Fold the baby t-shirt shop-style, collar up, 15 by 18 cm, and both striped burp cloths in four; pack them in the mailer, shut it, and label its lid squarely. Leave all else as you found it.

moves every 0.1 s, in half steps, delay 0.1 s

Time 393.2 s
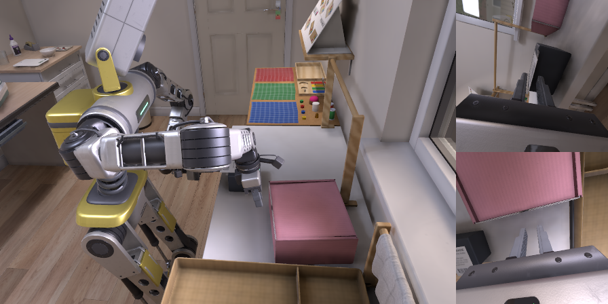C533 R514666437519598499496500400021e487577377 L483681507599500489500600500020e443639570

L516500496500500500497
L515500499
L513500500
L511500499
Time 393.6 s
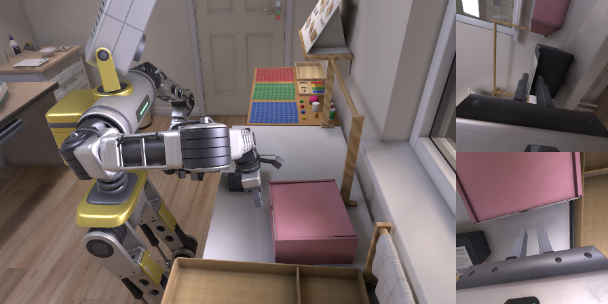C533 R514666437519598499496500400021e487577377 L487681507599500489500600500017e444638570

L506500499
hold
hold
L500500500500500500496
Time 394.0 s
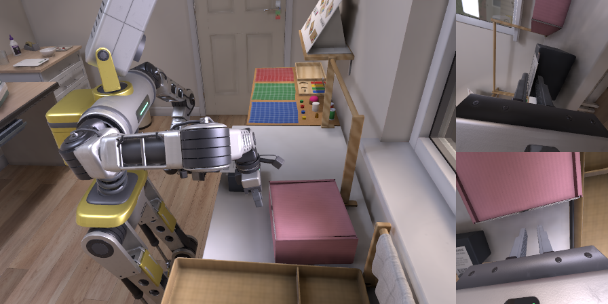C533 R514666437519598499496500400021e487577377 L488681507599500489500600500017e445638570

hold
L500500500500500500496
hold
L500500500500500500497
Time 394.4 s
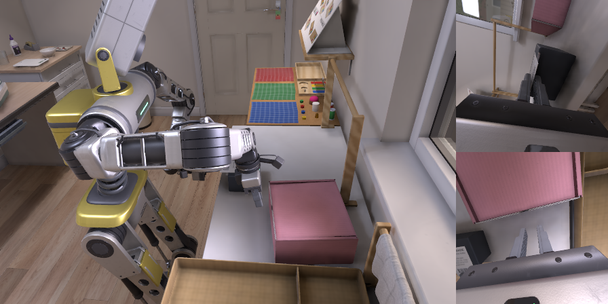C533 R514666437519598499496500400021e487577377 L488681507599500489500600500008e445638570

hold
hold
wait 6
L500498500
L500494500
